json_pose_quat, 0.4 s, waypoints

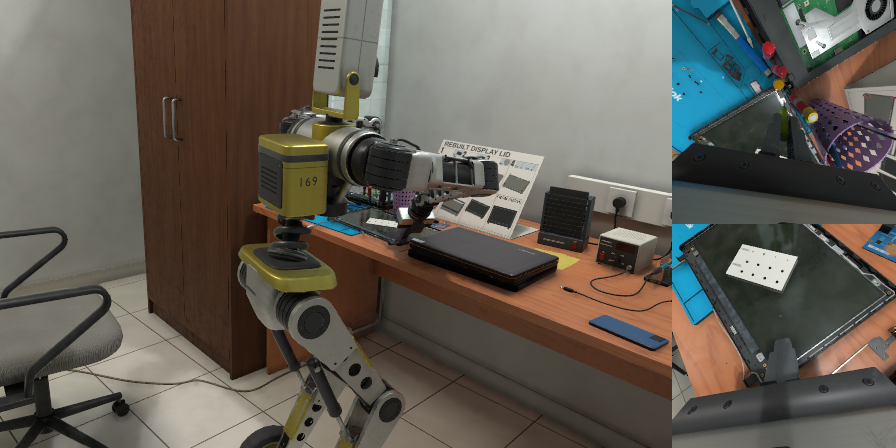R 427 200 772, 13 63 -77, 98 -21 -1, 0. L 511 507 873, 15 -3 -99, 86 -48 14, 10. Base. Camera -632 -1185 1320, 48 83 -29, 87 -49 4
{"right": {"position": [0.427, 0.200, 0.772], "rotation": [0.218, -0.733, -0.589, -0.261], "gripper": 0.000}, "left": {"position": [0.511, 0.507, 0.873], "rotation": [0.050, 0.859, 0.506, 0.056], "gripper": 0.010}, "base": [0.000, 0.000, 0.000]}

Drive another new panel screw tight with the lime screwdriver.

{"right": {"position": [0.427, 0.199, 0.770], "rotation": [0.217, -0.734, -0.589, -0.259]}, "left": {"position": [0.511, 0.507, 0.876], "rotation": [0.071, 0.522, 0.850, 0.027], "gripper": 0.000}}
